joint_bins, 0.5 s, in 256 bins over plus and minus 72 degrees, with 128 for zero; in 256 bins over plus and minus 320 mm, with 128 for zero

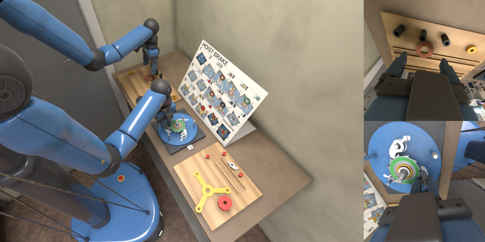R joints -30 4 96 0 -101 113, 410 -27 54, 0 -1 -100, -99 -13 0, 20. L joints 15 22 77 -3 -109 -16, 508 344 85, -19 0 -98, 1 -100 0, 87. Torso joints 803. Base. Camera 210 -524 790, 30 52 -80, 86 -51 -1

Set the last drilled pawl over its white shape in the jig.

128 128 128 128 128 128 95 128 128 128 128 128 128 236 128 128 128 128
